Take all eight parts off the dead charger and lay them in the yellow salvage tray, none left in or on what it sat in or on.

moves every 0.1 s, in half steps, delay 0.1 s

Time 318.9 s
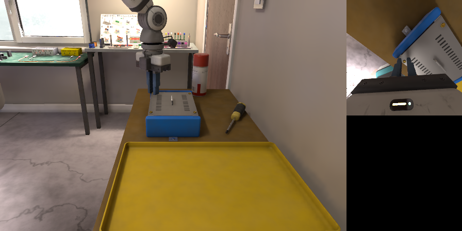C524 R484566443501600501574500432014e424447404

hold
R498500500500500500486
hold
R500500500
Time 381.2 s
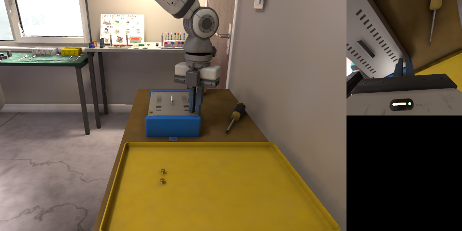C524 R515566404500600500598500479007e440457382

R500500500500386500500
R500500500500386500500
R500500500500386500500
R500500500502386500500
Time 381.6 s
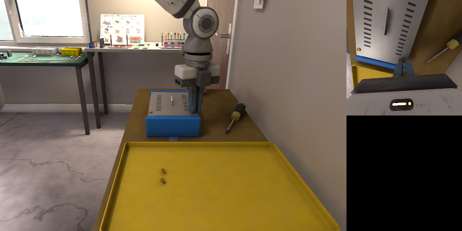C524 R515566404500600500582500558007e440457382

R500500500502386500500
R500500500500386500500
R500500500500386498500
R500500500500386498500
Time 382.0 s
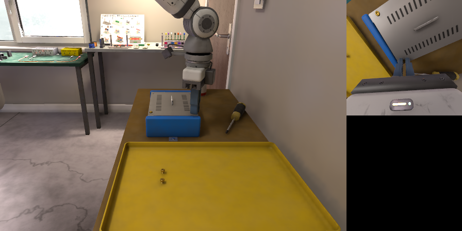C524 R515566404500600500513500599007e440457382

R500500500500386500500
R500500502500386500500
R500500502502386500500
R500500502502384500500
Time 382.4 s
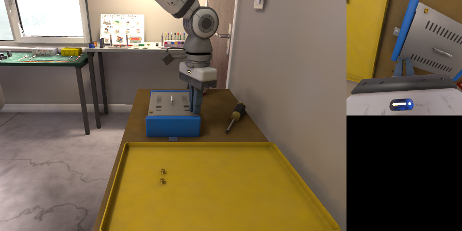C524 R515566404500600500436500576007e440457382

R500500502502384500500
R500500502502386500500
R500500502502386500500
R500500502502386500500
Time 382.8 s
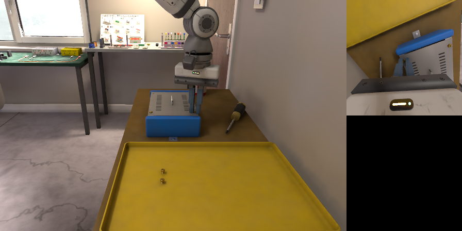C524 R515566404500600500400500504007e440457382

R500500502502386500500
R500500502502386500500
R500500502502386500500
R500500502502386500500
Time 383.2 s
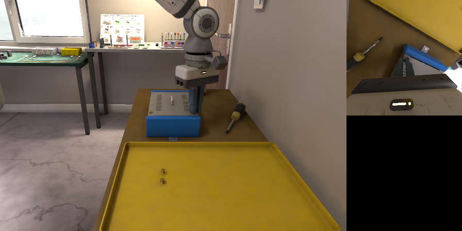C524 R516566404500600500430500429007e440457382

R498500502502388500500
R498500502502404500500
R498500500502424500510
R498500500500456500507
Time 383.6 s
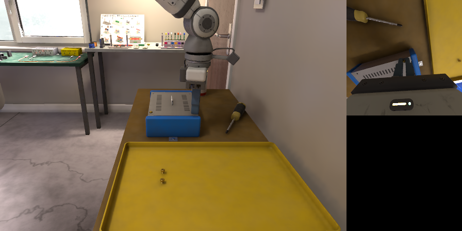C524 R516566404500600500497500400007e440457382

R498500500500484500500
hold
R500500500502504500500
R500498500500528500500
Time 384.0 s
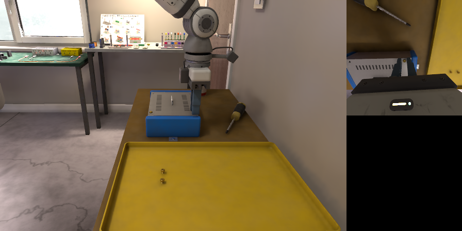C524 R515566404500600500510500400014e440457382

R500498500500558500500
R500498500500586500500
R500498500500604500500
R500500500500612500500
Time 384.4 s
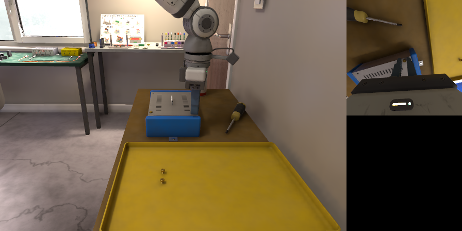C524 R515566404500600501473501404014e440457382

R500500500500614500500
R500500500500616502500
R500500500500616502500
R500500500498614500500
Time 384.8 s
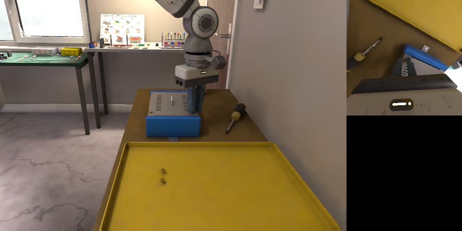C524 R515566404500600501411501455014e440457382

R500500500498614500500
R500498500500614500500
R500500500500614500500
R500500500500614500500
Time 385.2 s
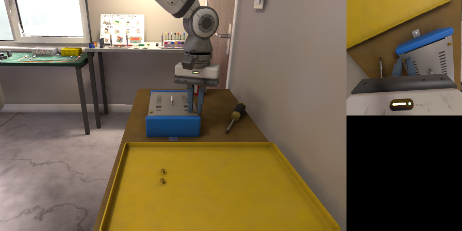C524 R516566404501600500411500545014e440457382

R498500500500614500500
R498498500500614500500
R500498500500614502500
R500500500500614502500
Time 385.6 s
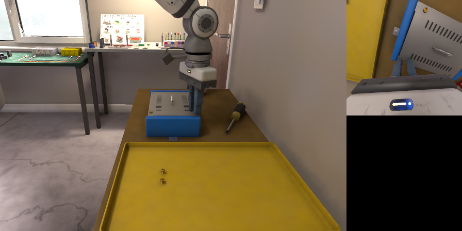C524 R515566404501600500473500596014e440457382

R500502498500614500500
R500500500500614500500
R500498500500614500500
R500500500500614500500
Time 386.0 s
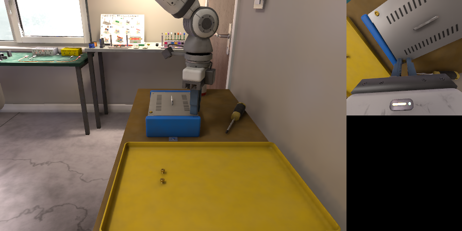C524 R515566404500600500544499590014e440457382

R500500500500614500500
R500498500500614500500
R500498500500616500500
R498500500500616500500
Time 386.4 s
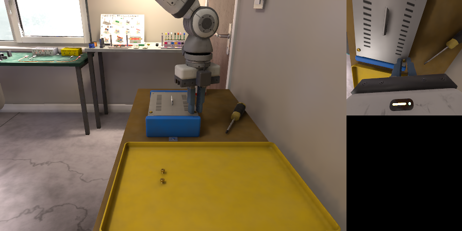C524 R516566404501600501596499529014e440457382

R498500500500614500500
R500500500500614500500
R500500500500610502500
R500500500500596502500
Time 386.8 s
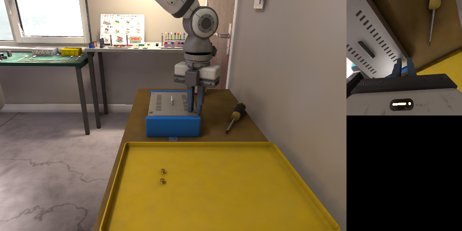C524 R515566404501600501580500440014e440457382

R500502500500576500500
R500500500500544500500
R500500500500516500500
hold
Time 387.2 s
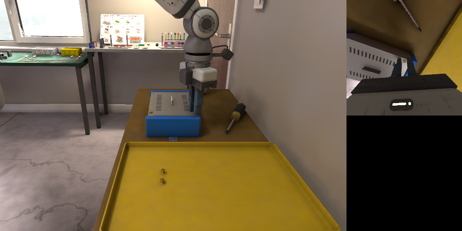C524 R515566404500600501546501411014e440457382

R500500500498500500486
hold
hold
hold
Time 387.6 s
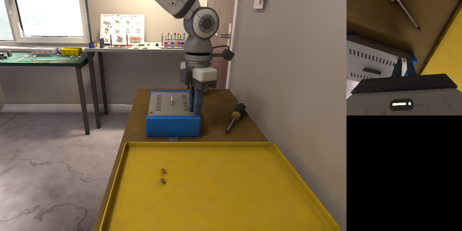C524 R516566404500600500545500410008e440457382

hold
hold
R498500500502476500500
R498500500502458500500
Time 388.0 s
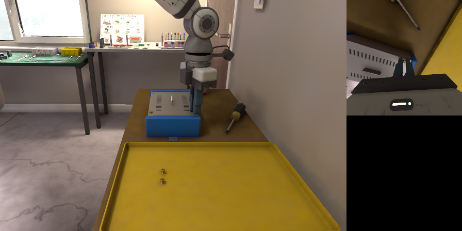C524 R516566404500600500550500413008e440457382

R498500500500466500500
hold
hold
R500500500500484500500
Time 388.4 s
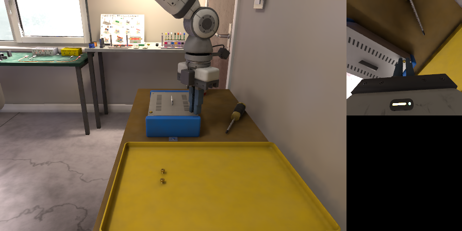C524 R516566404500600500562500422008e440457382

R500500500500462500500
R500500500500430500500
R500500500500402500500
R500500500502388500500
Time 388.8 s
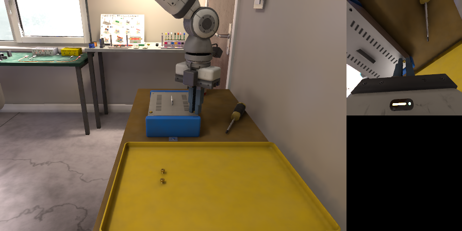C524 R516566404500600500591500459008e440457382

R500500500502386500500
R500500500502386500500
R500500500500386498500
R500500500500386498500
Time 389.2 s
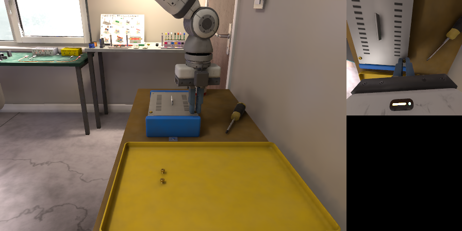C524 R515566404500600500592500540008e440457382

R500500500500386500500
R500500500500386500500
R500500500502386500500
R500500500502386500500
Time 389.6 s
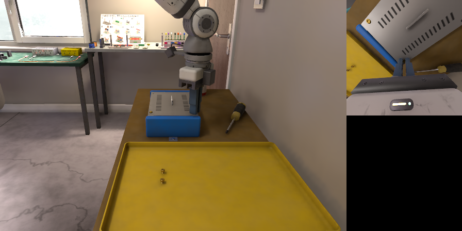C524 R515566404500600500533500594008e440457382

R500500500500386500500
R500500500500386500500
R500500500502386500500
R500500502502384500500
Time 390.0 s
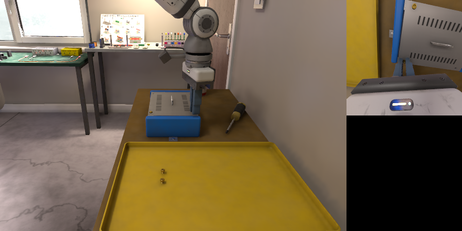C524 R515566404500600500453500588008e440457382

R500500502500384500500
R500500502500386500500
R500500502502386500500
R500500502502386500500
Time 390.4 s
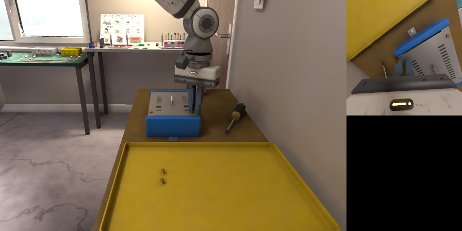C524 R515566404500600500403500524008e440457382

R500500502502386500500
R500500502502386500500
R500500502502386500500
R500500502502386498500
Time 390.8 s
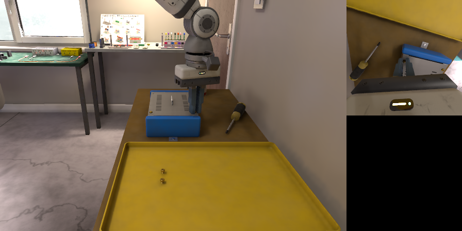C524 R516566404500600500417500445008e440457382

R500500502502386498500
R500500502502386500500
R498500502502390500500
R498500502502414500500
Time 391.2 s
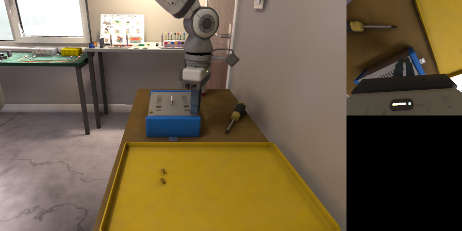C524 R516566404500600500474500403008e440457382

R498500500502444500510
R498500500500472500506
hold
hold
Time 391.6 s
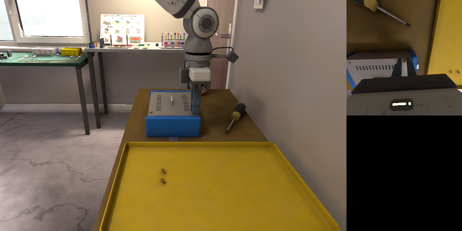C524 R515566404500600500510500401014e440457382

R500498500502506500500
R500498500502530500500
R500498500500558500500
R500498500498586500500
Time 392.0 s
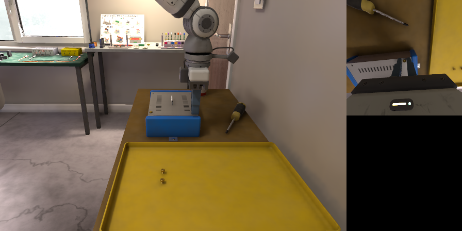C524 R515566404500600501489501401014e440457382

R500498500500604500500
R500500500500612500500
R500500500500614500500
R500500500500614500500
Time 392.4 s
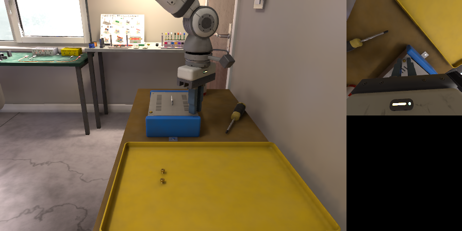C524 R515566404501600500429501430014e440457382

R500500500500614500500
R500500500500614502500
R500500500500614502500
R500500500500614500500
